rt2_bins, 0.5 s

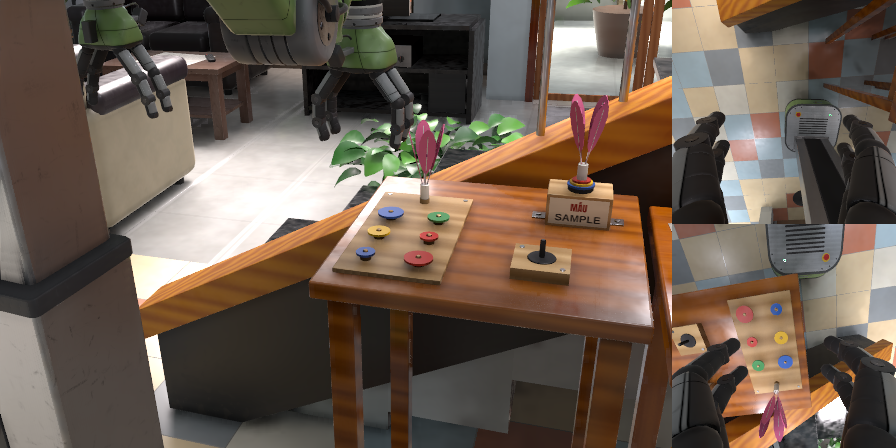R 432 -149 191, -1 0 -100, 4 100 0, 94, tips 18 -57 147, 18 53 147, -18 53 147, -18 -53 147. L 388 247 215, 0 0 -100, 0 -100 0, 126, tips 18 74 147, 18 -74 147, -18 -74 147, -18 74 147. Base. Camera -485 -525 498, 83 38 -42, 40 -91 -4

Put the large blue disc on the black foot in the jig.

0 183 127 62 128 128 121 133 128 139 128 128 114 128 128 114 128 128 142 128 128 128 128 128 128 128 0 128 128 128 128 128 128 128 128 128 128 128 128 128 128 128
